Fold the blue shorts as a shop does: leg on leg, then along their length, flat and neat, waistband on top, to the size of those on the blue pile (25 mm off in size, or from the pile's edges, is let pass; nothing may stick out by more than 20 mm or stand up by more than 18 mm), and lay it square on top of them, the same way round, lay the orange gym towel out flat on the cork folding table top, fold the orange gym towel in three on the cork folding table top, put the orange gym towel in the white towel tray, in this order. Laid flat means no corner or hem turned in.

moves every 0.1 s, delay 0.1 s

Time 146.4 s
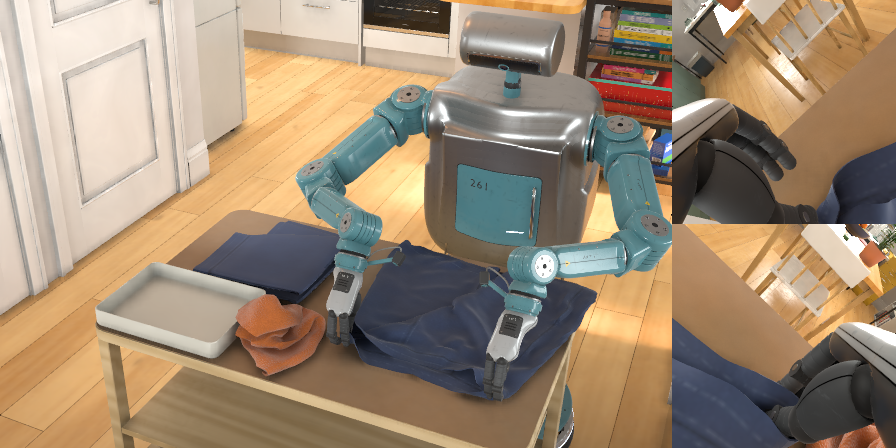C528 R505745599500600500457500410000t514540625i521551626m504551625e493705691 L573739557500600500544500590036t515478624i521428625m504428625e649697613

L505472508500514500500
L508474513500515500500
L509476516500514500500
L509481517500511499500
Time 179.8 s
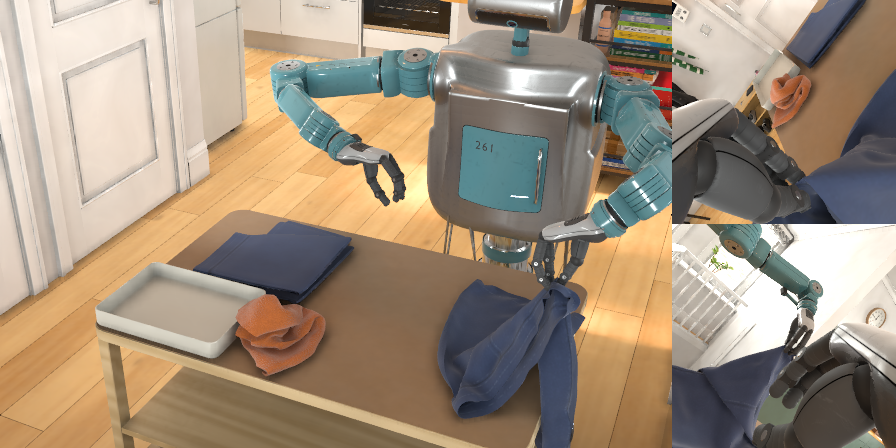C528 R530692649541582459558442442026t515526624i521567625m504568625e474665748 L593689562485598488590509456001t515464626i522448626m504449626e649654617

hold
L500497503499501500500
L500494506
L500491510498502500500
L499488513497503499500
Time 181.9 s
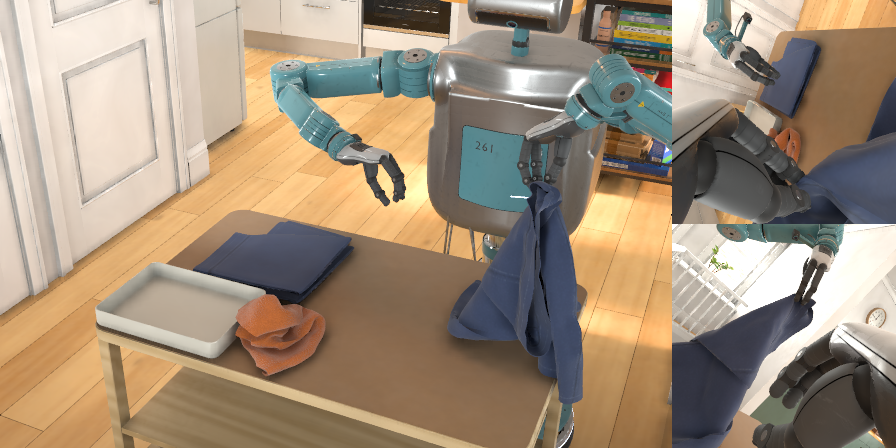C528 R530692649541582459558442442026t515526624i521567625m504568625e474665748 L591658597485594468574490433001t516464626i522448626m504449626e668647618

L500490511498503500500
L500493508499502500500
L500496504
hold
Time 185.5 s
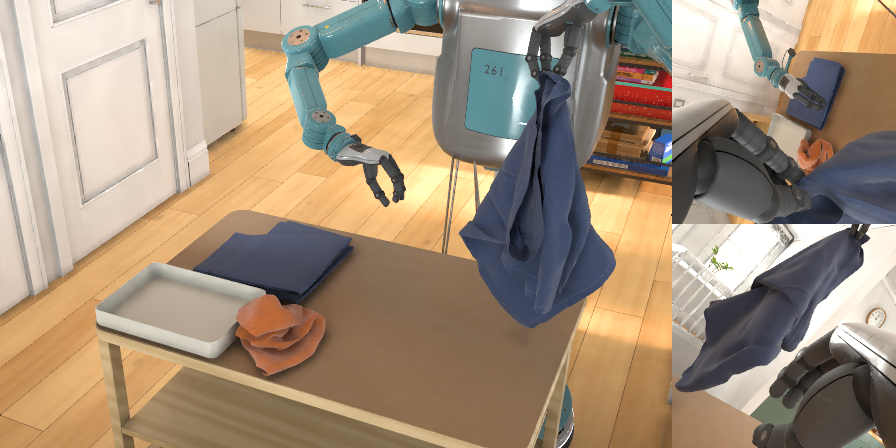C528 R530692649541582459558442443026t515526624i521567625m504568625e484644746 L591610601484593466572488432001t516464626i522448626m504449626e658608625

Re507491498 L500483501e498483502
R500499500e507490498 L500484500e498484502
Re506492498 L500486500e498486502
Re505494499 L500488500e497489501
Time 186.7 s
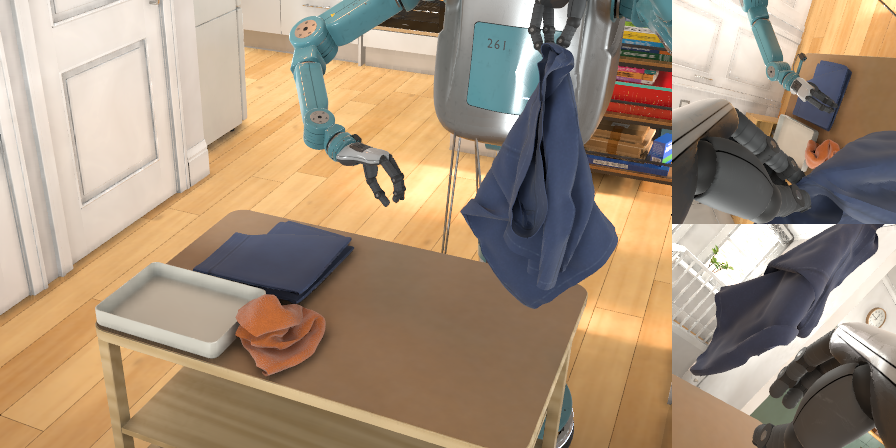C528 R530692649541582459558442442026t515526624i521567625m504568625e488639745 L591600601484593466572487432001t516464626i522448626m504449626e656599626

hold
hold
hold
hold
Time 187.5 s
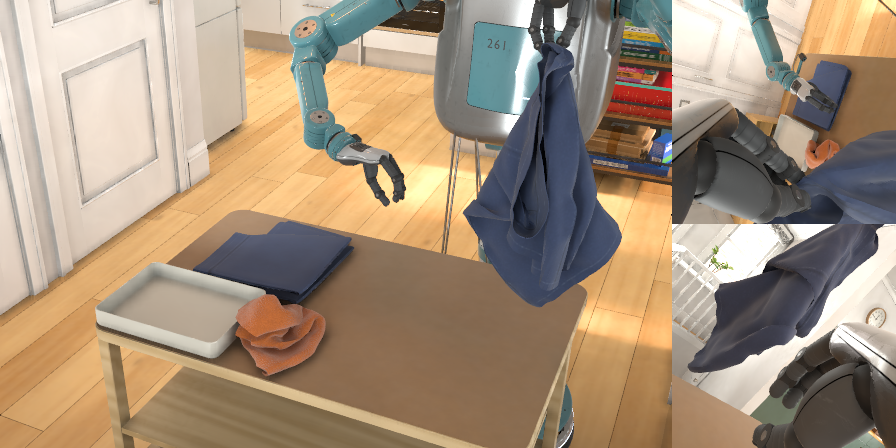C528 R530692649541582459558442442026t515526624i521567625m504568625e488639745 L591600601484593466572487432001t516464626i522448626m504449626e656599626

hold
hold
hold
hold
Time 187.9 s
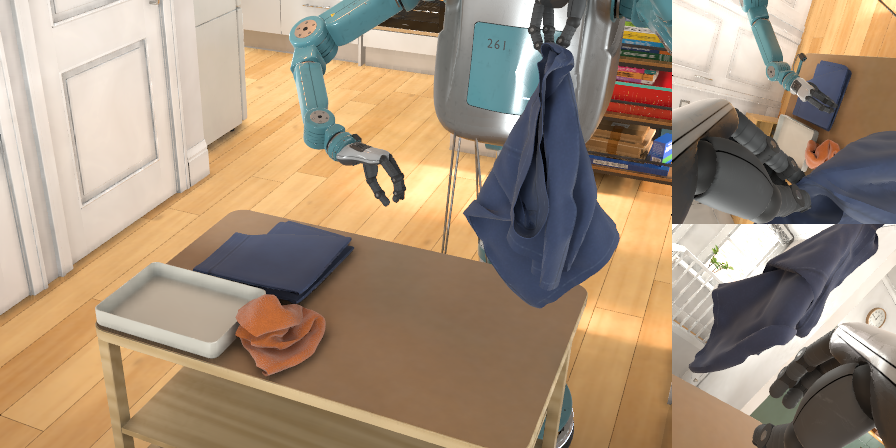C528 R530692649541582459558442442026t515526624i521567625m504568625e488639745 L591600601484593466572487432001t516464626i522448626m504449626e656599626

L500499501500501499500
L500499501500503499500e500494500
L500499501499504499500e502493500
L501499501498505498500
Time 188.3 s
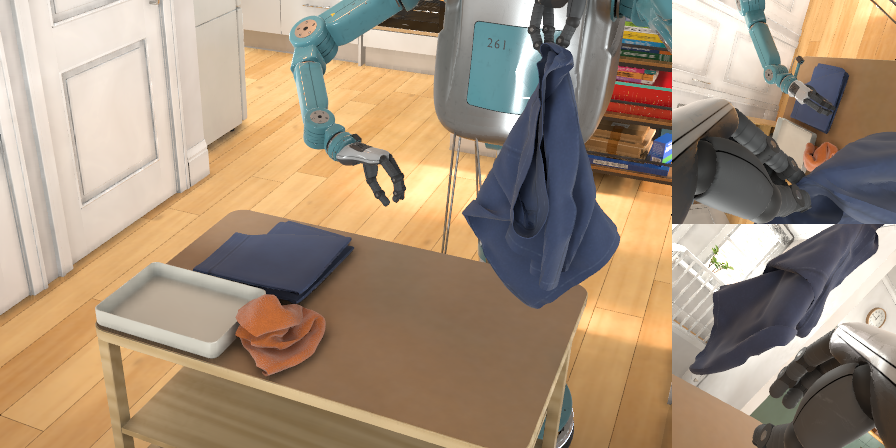C528 R530692649541582459558442442026t515526624i521567625m504568625e488638745 L591600601484593467570487430001t516464626i522448626m504449626e656598627

L501500502498507497500e499492500
L501499502498508497500
L501499502498508497500e499490501
L501499503497508497500
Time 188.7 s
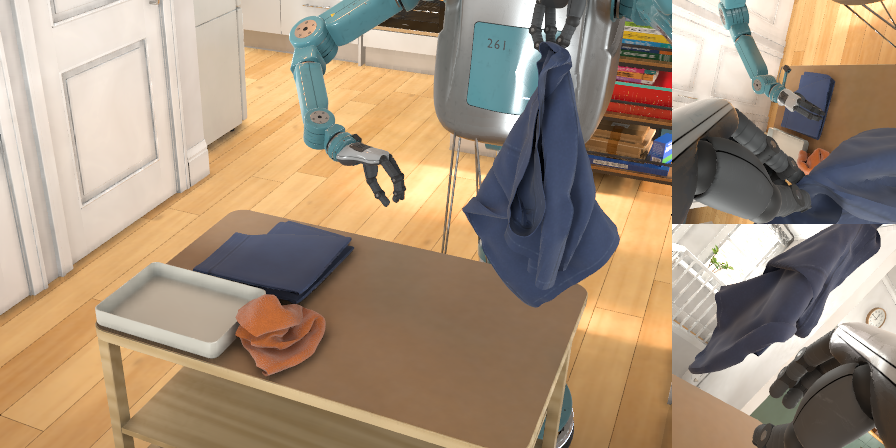C528 R530692649541582459558442442026t515526624i521567625m504568625e488638745 L591600602484592465560481423001t516464626i522448626m504450626e656594627

L501499503497508497500e500490501
L501499502498508496500
L501499502498508496500
L500499503497509497500e498491501
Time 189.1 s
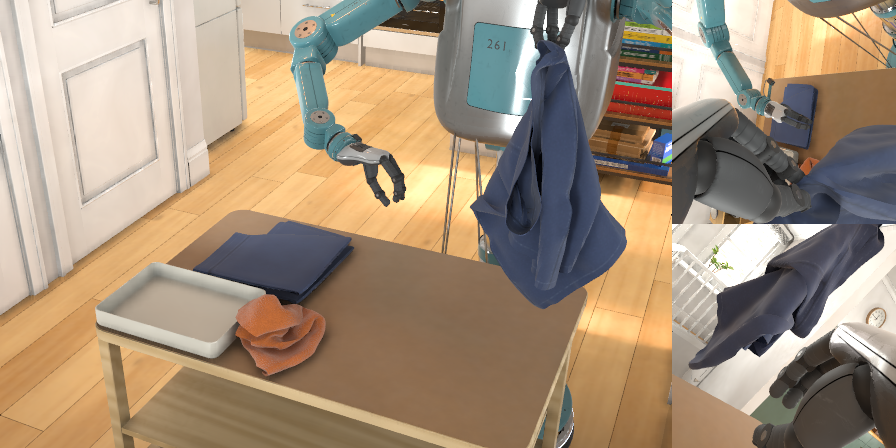C528 R530692649541582459558442442026t515526624i521567625m504568625e488639745 L592600602484592464550476417001t516464626i522448626m504450626e655591627

L501500502497508497500m500507497
L502499502497508497500e499491501
L501500502498508496500i498512496
L500499502498508496500e498493503
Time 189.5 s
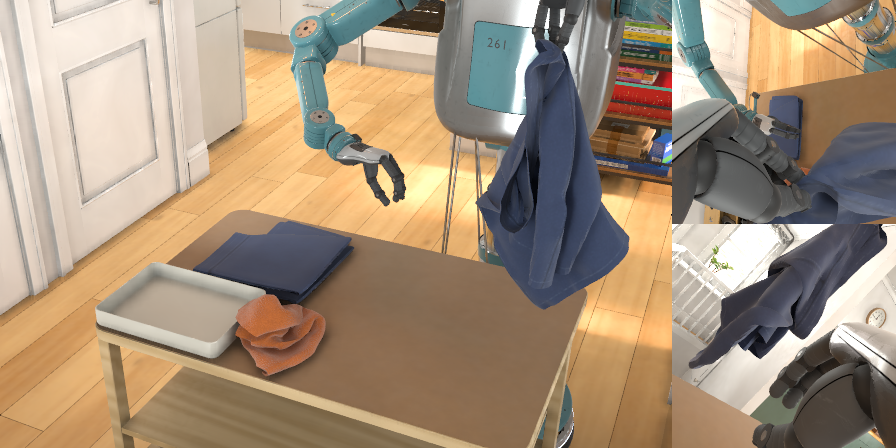C528 R530692649541582459558442442026t515526624i521567625m504568625e488638745 L592600603484591462538470412000t516464626i522448626m504450626e654588628

L500499503498508497500
L501499503497508497500t501480494i499512496m501507497e500492502
L502499502497509497500
L502499502497509497500t501479493e500493502
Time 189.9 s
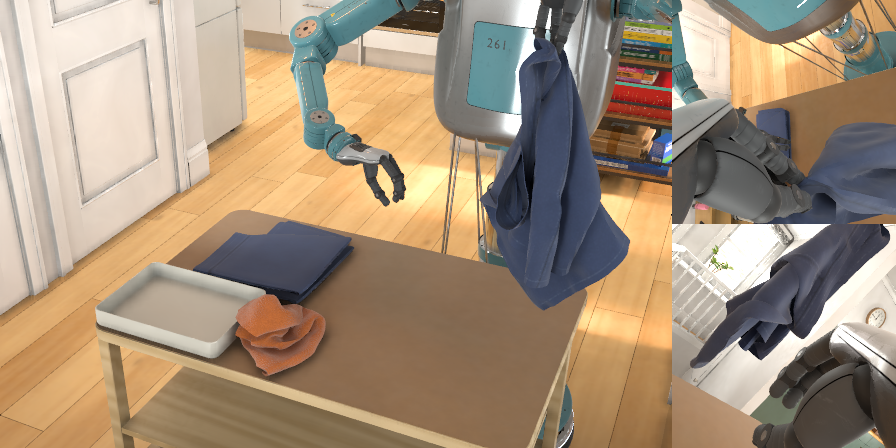C528 R530692649541582459558442442026t515526624i521567625m504568625e488639745 L592600604483590460525465410000t516465626i522448626m504451626e654585628

L501500502498508496500
L500499503498508496500e498492503
L500500503497508497500
L501499502497508497500e499492502
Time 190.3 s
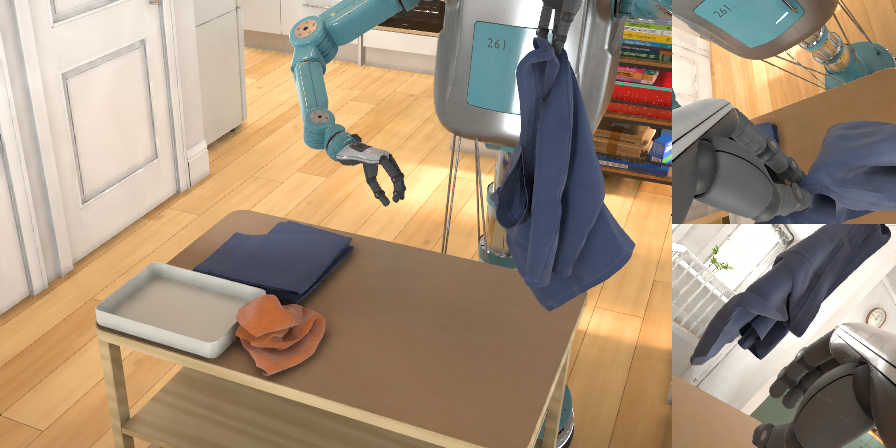C528 R530692649541582459558442442026t515526624i521567625m504568625e488638745 L592600605483590460514462409000t517464626i522448626m504451627e653583629

L501499502497508496500
L501499502498508496500e498492503
L501500502498509497500
L501499502497508497500
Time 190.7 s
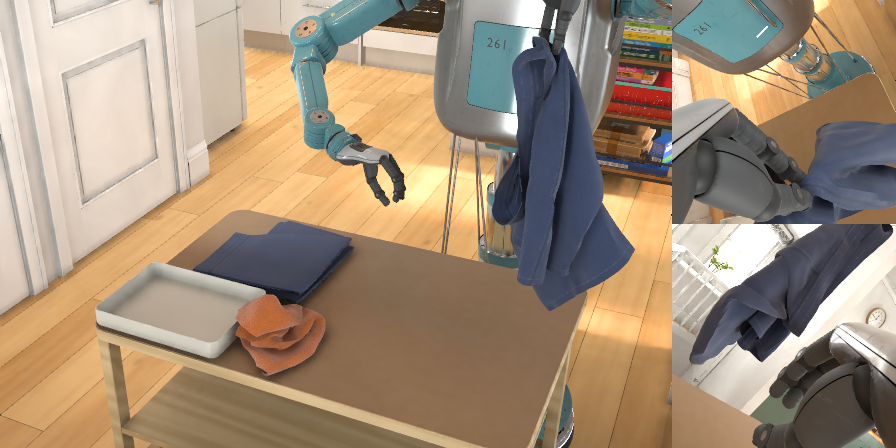C528 R530692649541582459558442442026t515526624i521567625m504568625e488638745 L593600605483589458501458409000t517464626i522448626m504451626e652580630

L501500503497508497500e499494502
L501500503497508496500
L501499502498508497500e500491503
L501499502498508497500
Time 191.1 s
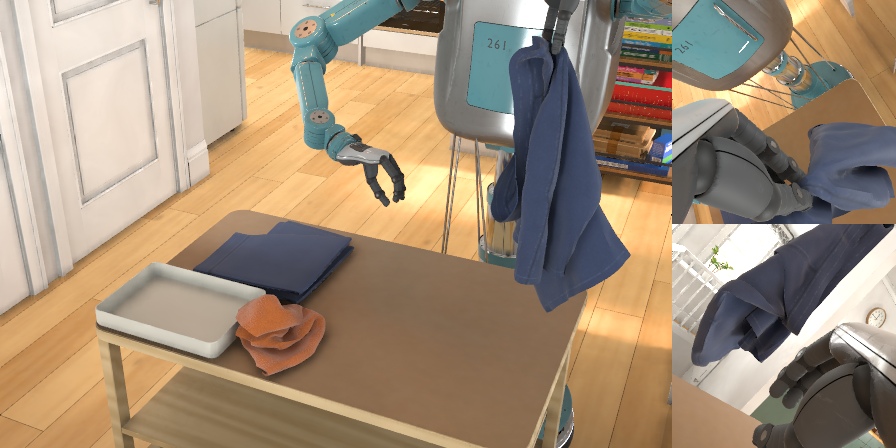C528 R530692649541582459558442442026t515526624i521567625m504568625e488639745 L593600607481588457486454412000t517464626i522448626m504451626e652577631

L502499502497508497500e502491503
L501500502497509496500
L501499502497509496500e499493503
L501499502498508497500
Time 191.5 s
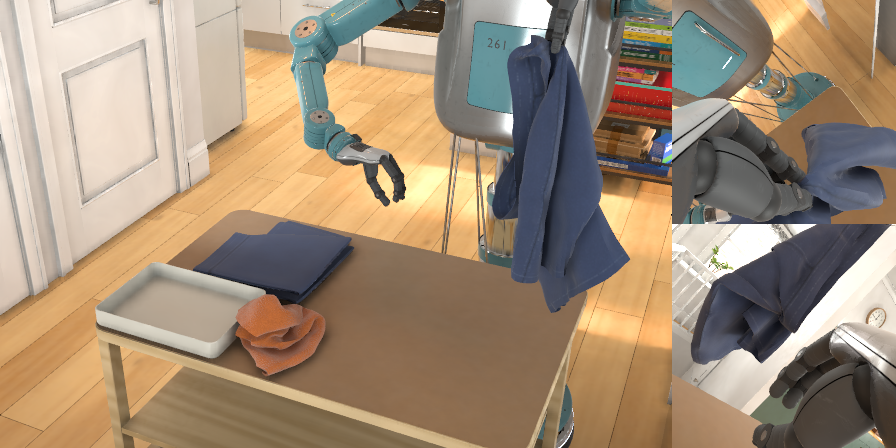C528 R530692649541582459558442442026t515526624i521567625m504568625e488638745 L594600607480587456473452417000t517464626i522448626m504451626e652574632

L501499502498507497500e501494503
L501500502498506498500
L500499502498504498500e501494503
L500499501499503499500
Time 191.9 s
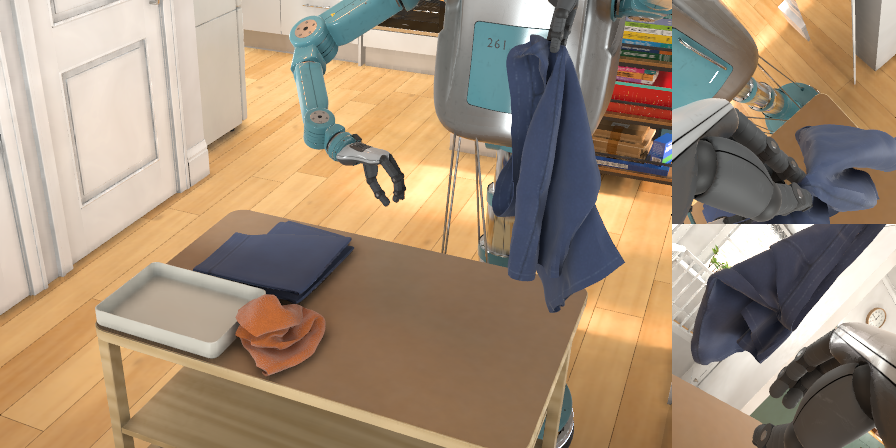C528 R530692649541582459558442442026t515526624i521567625m504568625e488638745 L594600608479587455465451420000t517464626i522448626m504451626e652573633

hold
hold
hold
hold
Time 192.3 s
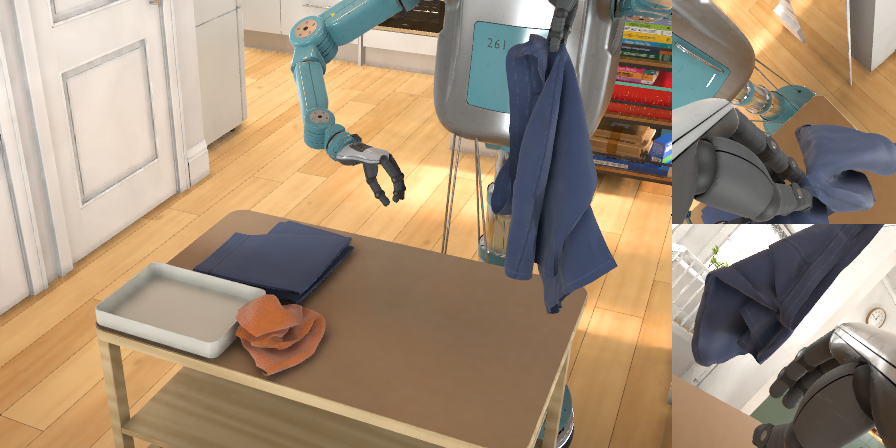C528 R530692649541582459558442442026t515526624i521567625m504568625e488638745 L594600608478587455463450421000t517464626i522448626m504451626e652572633

hold
hold
hold
hold
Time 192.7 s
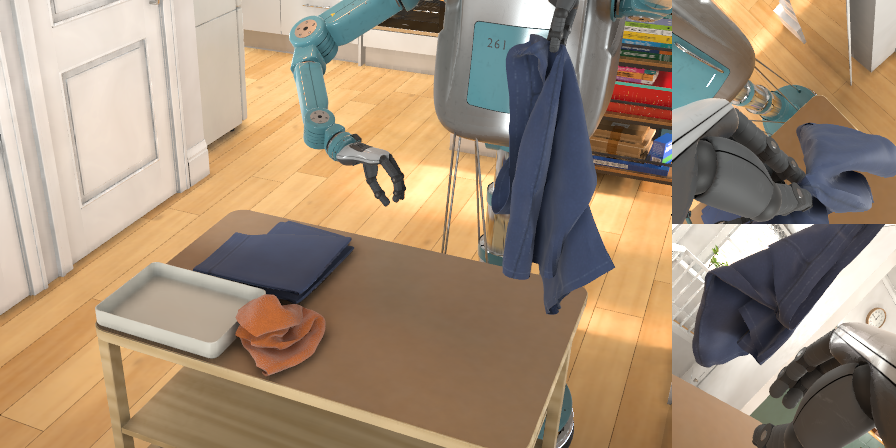C528 R530692649541582459558442442026t515526624i521567625m504568625e488638745 L594600608478587455463450421000t517464626i522448626m504451626e652572633

hold
hold
hold
hold
hold
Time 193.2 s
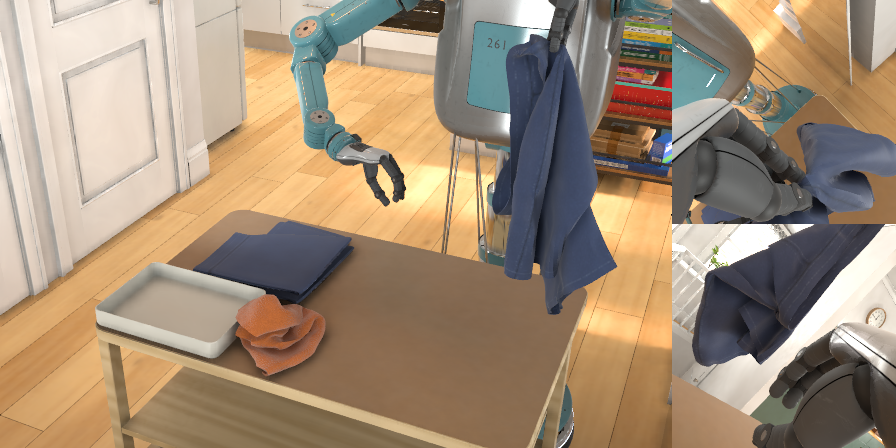C528 R530692649541582459558442442026t515526624i521567625m504568625e488638745 L594600608478587455463450421000t517464626i522448626m504451626e652572633

hold
hold
hold
hold
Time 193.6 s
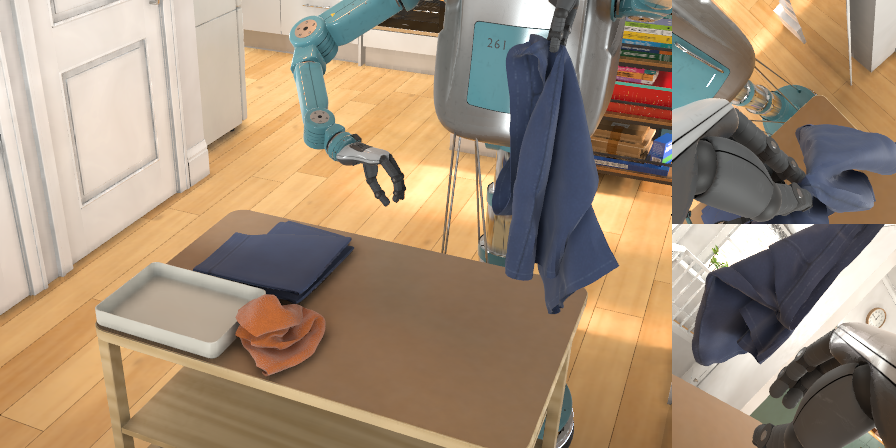C528 R530692649541582459558442442026t515526624i521567625m504568625e488638745 L594600608478587455463450421000t517464626i522448626m504451626e652572633

hold
hold
hold
hold
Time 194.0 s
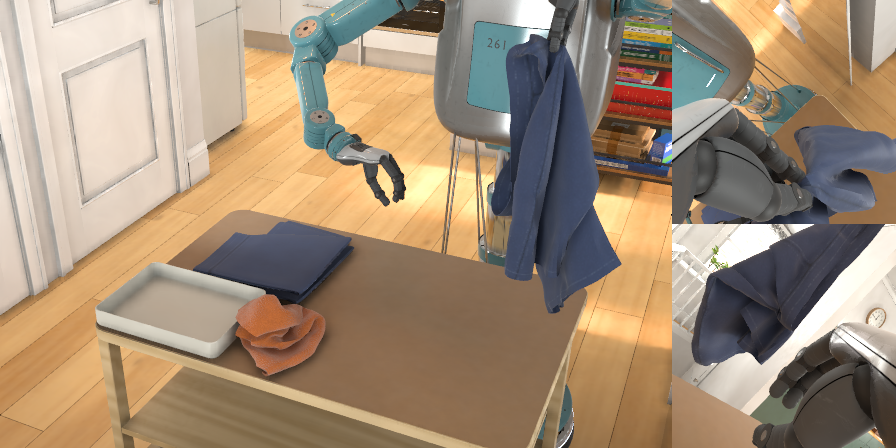C528 R530692649541582459558442442026t515526624i521567625m504568625e488638745 L594600608478587455463450421000t517464626i522448626m504451626e652572633

hold
hold
hold
hold
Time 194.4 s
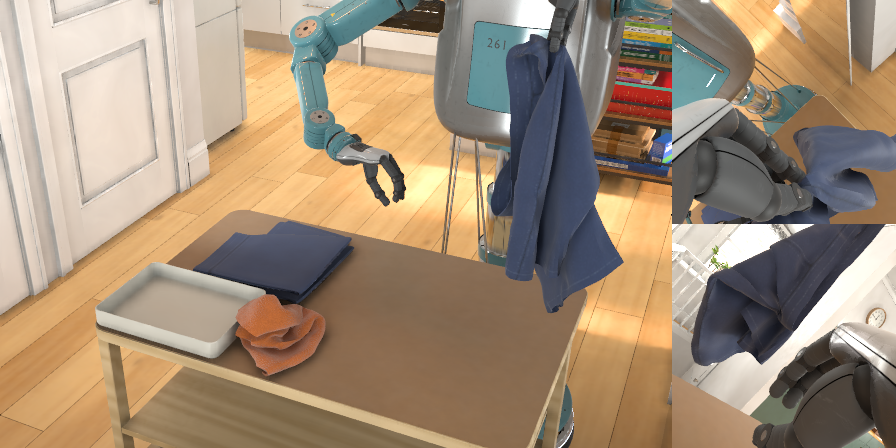C528 R530692649541582459558442442026t515526624i521567625m504568625e488638745 L594600608478587455463450421000t517464626i522448626m504451626e652572633

hold
hold
R500499500
R501498499502501499500 L500499501499501499500e500495502
R502496497503501498500 L500499502e502493503
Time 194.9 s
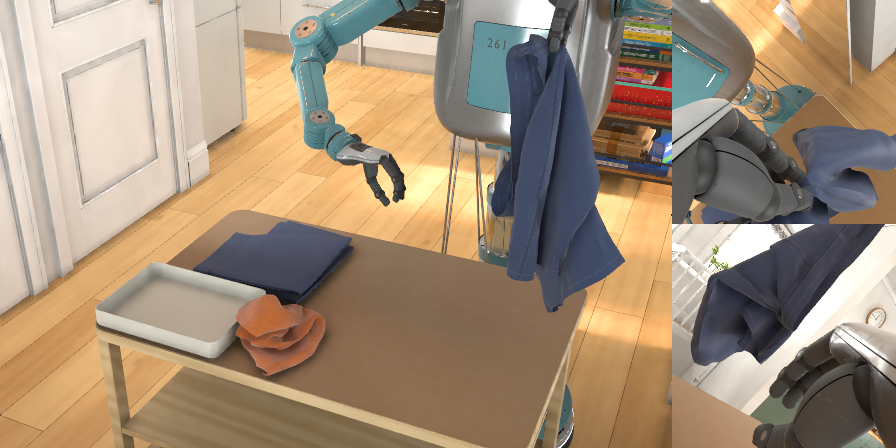C528 R530692649541582459558442442026t515526624i521567625m504568625e488638745 L594600608478587455463450421000t517464626i522448626m504451626e652572633

R503494495504502497500e501501497 L500499504499501499500e503493503
R504492493505502496500e501501496 L501500505499502500500e504494502
R505489491507503494500e500499493 L501499506498502499500e505494503
R505487490508503493500e500498492 L501499506498502499500e504493503
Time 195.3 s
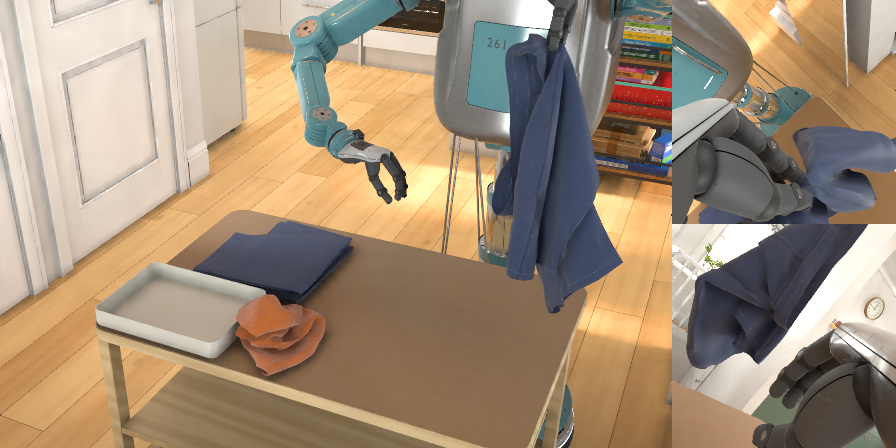C528 R531689646544582464553444437026t515526624i521567625m504568625e488638742 L594600609478586454461449423000t517464626i522448626m504451626e654568634

R506487489509503493500e501498491 L500499507497503499500e504493503
R506487489509504494500e501498490 L500500507498503499500e504493503
R506486489508504494500e500495489 L500500507498503499500e503492504
R506486489508504493500 L500499507498503499500e503492504
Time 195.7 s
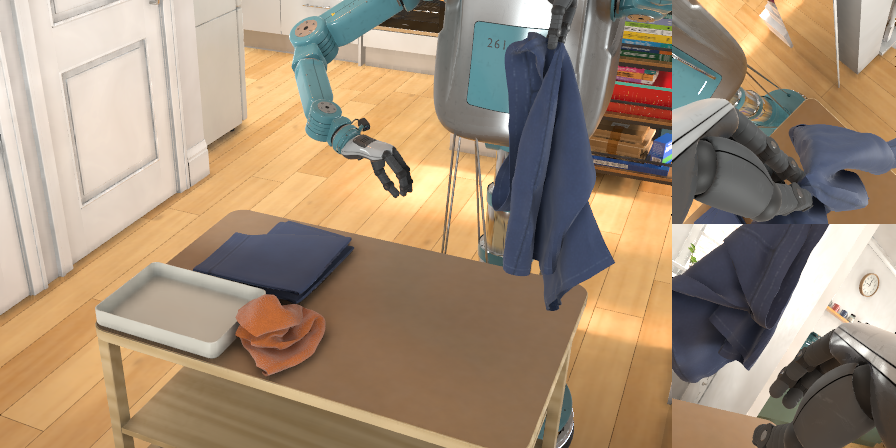C528 R534684642550582471545447428026t515526624i521567625m504568625e489637739 L594600612478585452458448426000t517464626i522448626m504451626e655566635

R506487489509504493500 L501499507497503499500e503493504
R506487489509503493500 L501499507497503499500e503493504
R506487489509503493500 L501500507498503499500e502492504
R506487489509504493500 L500499507498503499500e502491505
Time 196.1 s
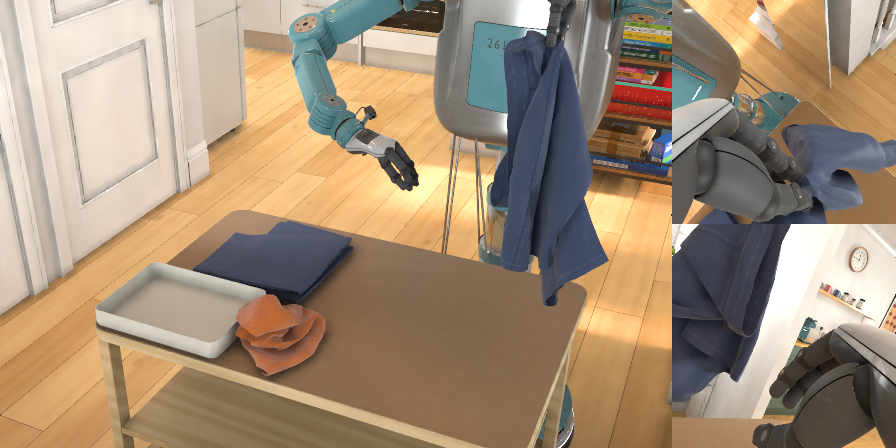C528 R537678637558579480535454419026t515526624i521567625m504568625e488633732 L594600615477583450453445431000t517464626i522448626m504451626e657562637

R506487489508504493500 L500499507498502499500e501492505
R506487489508503493500 L500499507498502499500e501492505
R506487489509503493500 L501500507498503499500
R506487489509504493500 L501499506497503499500
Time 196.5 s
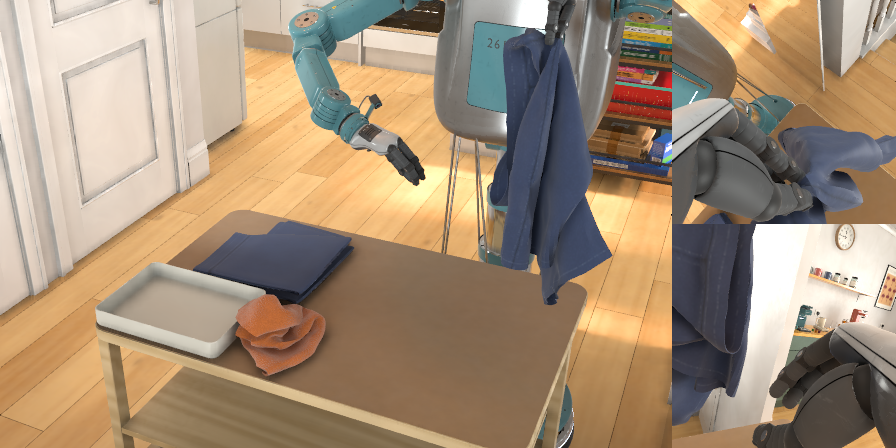C528 R540673633564575486527460412026t515526624i521567625m504568625e488630728 L594600617476582448450444433000t517464626i522448626m504451626e657560639

R507488490509504493500 L501499506497503498500
R506488490508504493500 L500499507498503498500
R506487489508503494500 L500499508498503499500
R506487489509503494500e504495488 L500499507498503499500
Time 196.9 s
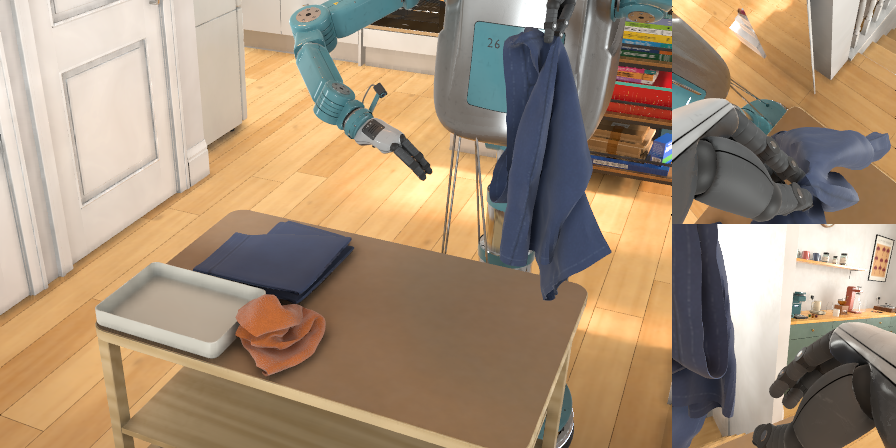C528 R543666629572569492517471406026t515526624i521567625m504568625e489625722 L594600620476581446446443438000t517464626i522448626m504451626e658558640

R506487489509504493500e504496489 L501499506498503499500
R506487489508504493500 L501500507498503499500
R506487490508504493500 L500499507497502499500
R506487490509504493500 L500499507497502499500
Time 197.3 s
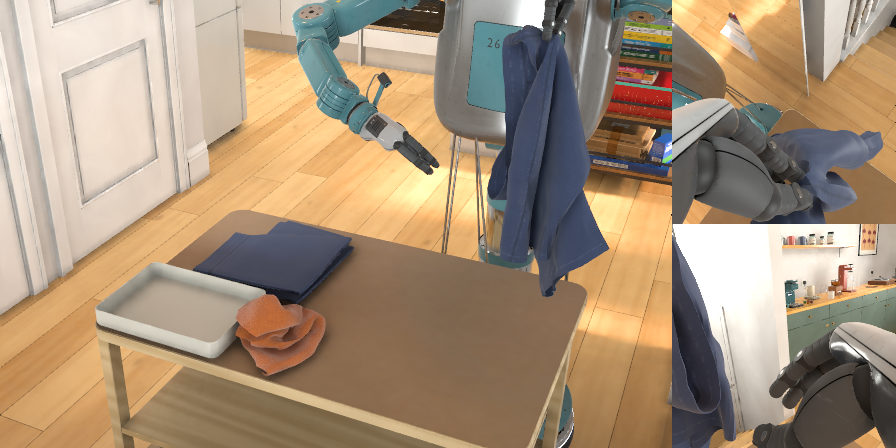C528 R545661625577563496511481403026t515526624i521567625m504568625e490624718 L595600623474580445443442442000t517464626i522448626m504451626e658558640

R507488490509503493500 L500499507498503499500
R506488489508503494500 L501500507498503499500
R506490490507503494500 L501500506498502499500
R504491492506503495500e504499493 L500500505498502499500
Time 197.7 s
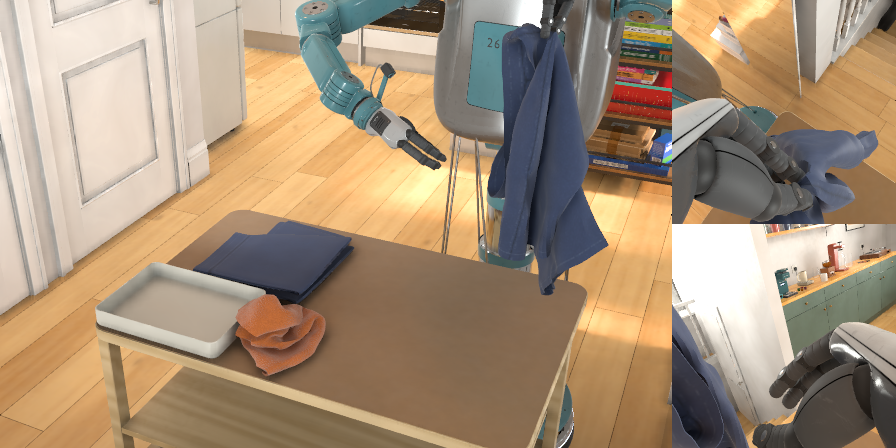C528 R548656620583555500505493400026t515526624i521567625m504568625e492620714 L595600625473578443440440446000t517464626i522448626m504451626e659557641

R503494495505502496500 L500499504
R502495497503501498500 L500499503499501499500
R501497498502501499500
hold
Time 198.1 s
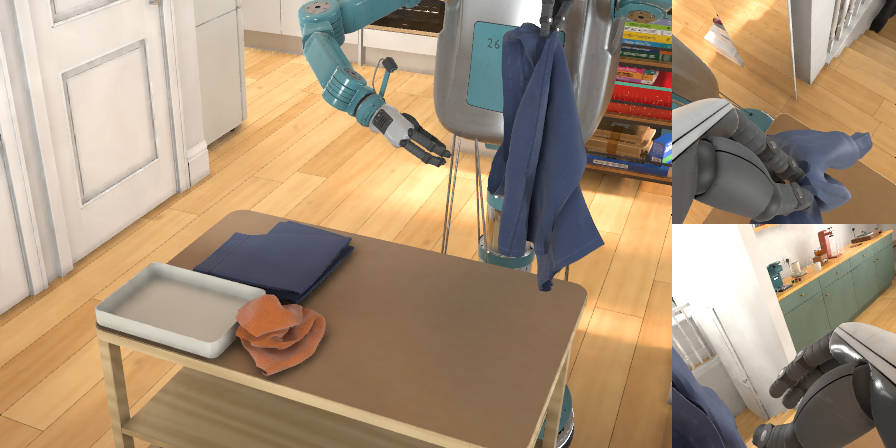C528 R550653618586550501502500400026t515526624i521567625m504568625e494620711 L595600627473577442438440449000t517464626i522448626m504451626e658556641

hold
hold
hold
hold
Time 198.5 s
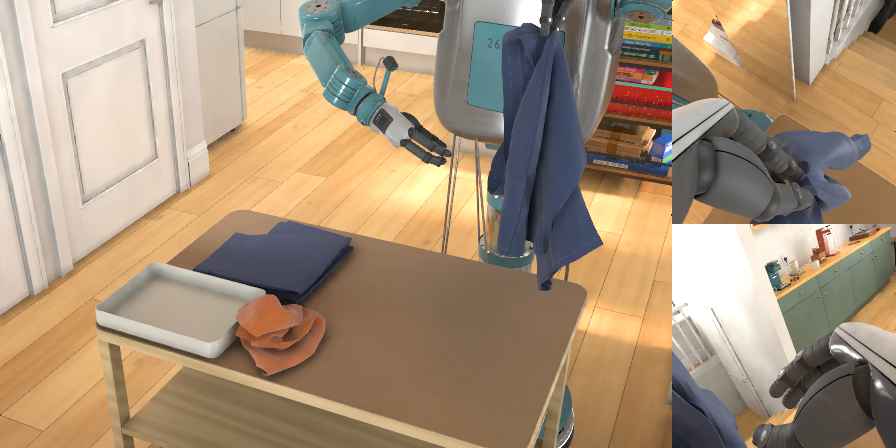C528 R550652617587550501501501400026t515526624i521567625m504568625e494619711 L595600627473577442438440449000t517464626i522448626m504451626e658556641

hold
hold
hold
hold
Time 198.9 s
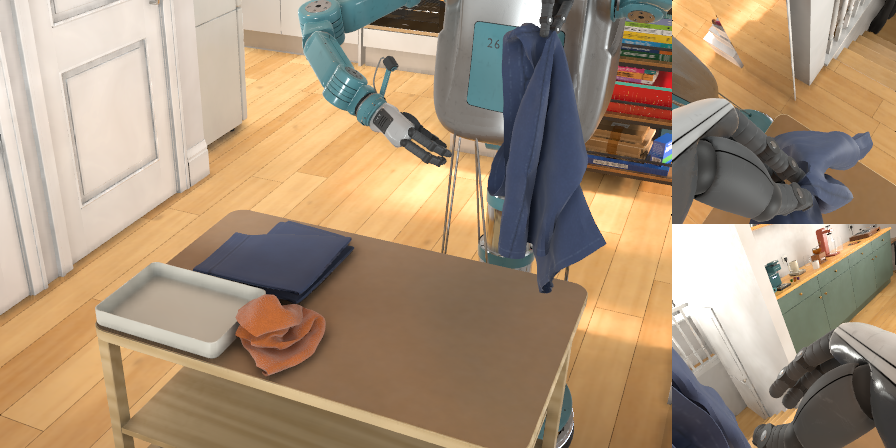C528 R550652618587550501501501400026t515526624i521567625m504568625e494619711 L595600627473577442438440449000t517464626i522448626m504451626e658556641

hold
hold
hold
hold
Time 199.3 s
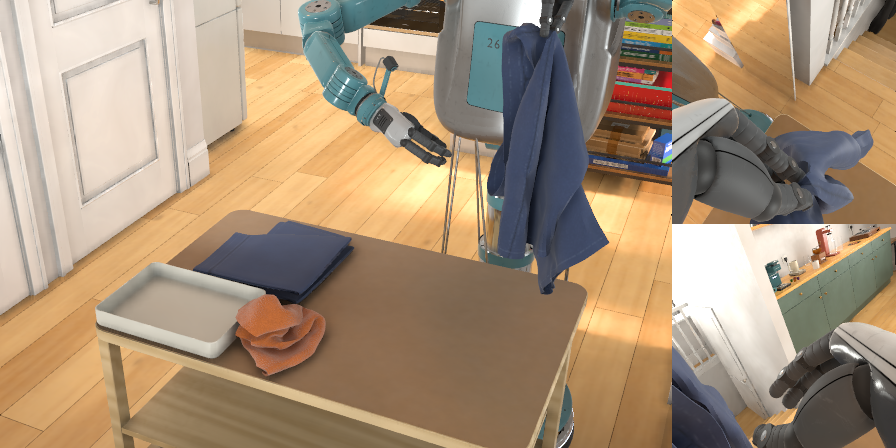C528 R550652618587550501501501400026t515526624i521567625m504568625e494619711 L595600627473577442438440449000t517464626i522448626m504451626e658556641

hold
hold
hold
hold
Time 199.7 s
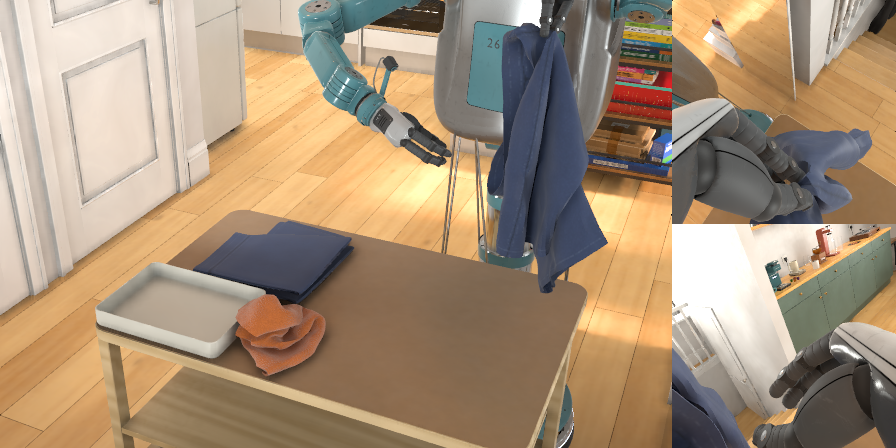C528 R550652618587550501501501400026t515526624i521567625m504568625e494619711 L595600627473577442438440449000t517464626i522448626m504451626e658556641

hold
hold
hold
hold
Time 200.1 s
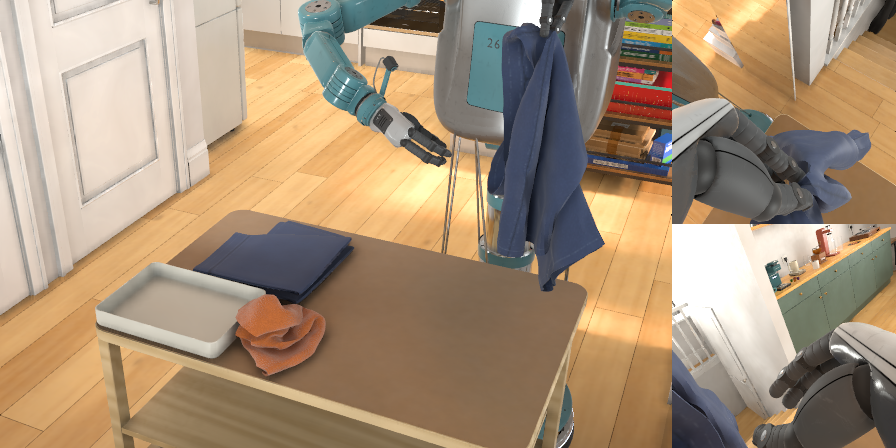C528 R550652618587550501501501400026t515526624i521567625m504568625e494619711 L595600627473577442438440449000t517464626i522448626m504451626e658556641

hold
hold
hold
hold
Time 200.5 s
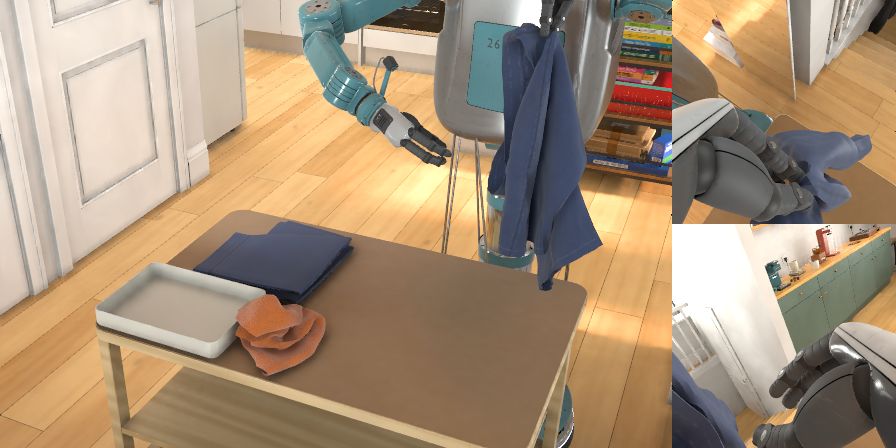C528 R550652618587550501501501400026t515526624i521567625m504568625e494619711 L595600627473577442438440449000t517464626i522448626m504451626e658556641

hold
hold
hold
hold
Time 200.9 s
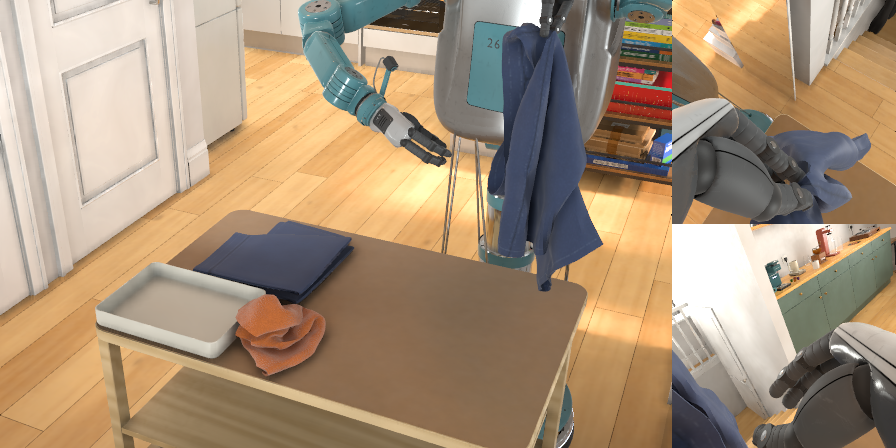C528 R550652618587550501501501400026t515526624i521567625m504568625e494619711 L595600627473577442438440449000t517464626i522448626m504451626e658556641

hold
hold
hold
hold
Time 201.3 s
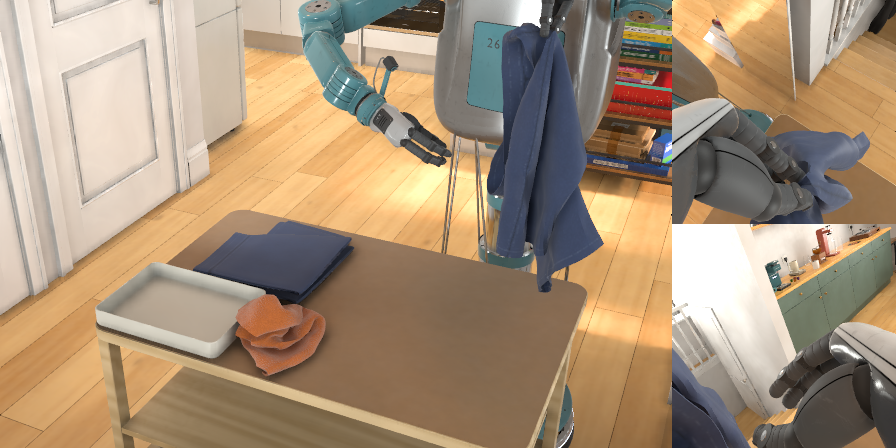C528 R550652618587550501501501400026t515526624i521567625m504568625e494619711 L595600627473577442438440449000t517464626i522448626m504451626e658556641

hold
hold
hold
hold
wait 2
